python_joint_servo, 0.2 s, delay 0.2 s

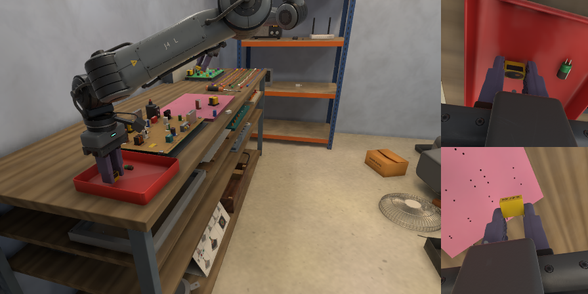R joints -9 11 16 98 -59 -56 -39, 433 -309 922, 40 18 -90, 92 -10 38, 25. L joints -19 7 33 85 -42 -66 20, 232 449 790, 1 0 -100, 19 -98 0, 27. Torso joints 626. Base. Camera -276 832 1127, 43 -80 -43, -89 -46 -3
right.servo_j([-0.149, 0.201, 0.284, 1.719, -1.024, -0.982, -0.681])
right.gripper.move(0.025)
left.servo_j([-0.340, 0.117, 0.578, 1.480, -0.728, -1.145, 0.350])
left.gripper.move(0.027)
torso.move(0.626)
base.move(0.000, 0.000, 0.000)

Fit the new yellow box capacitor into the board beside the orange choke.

right.servo_j([-0.394, -0.027, 0.260, 1.831, -0.662, -0.541, -0.863])
right.gripper.move(0.000)
left.servo_j([-0.339, 0.118, 0.575, 1.476, -0.727, -1.143, 0.349])
left.gripper.move(0.040)
